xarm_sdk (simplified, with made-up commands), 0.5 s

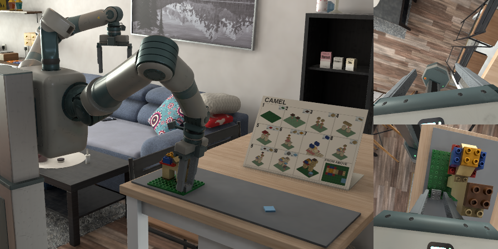R 274 -475 924, -3 17 -98, 98 17 0, 46. L 518 267 1204, 0 0 -100, 58 -82 0, 128. Base. Camera -783 -1595 1546, 67 70 -26, 73 -69 1
right.set_servo_cartesian([274.1, -475.5, 923.9, 179.8, -10.0, 100.1])
right.set_gripper_position(308)
left.set_servo_cartesian([517.9, 267.5, 1203.7, -180.0, 0.3, 35.1])
left.set_gripper_position(850)
base.move(0.0, 0.0, 0.0)

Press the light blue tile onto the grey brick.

right.set_servo_cartesian([277.5, -486.0, 944.1, 179.9, -10.0, 99.6])
left.set_servo_cartesian([517.9, 267.1, 1203.7, -180.0, 0.3, 35.1])
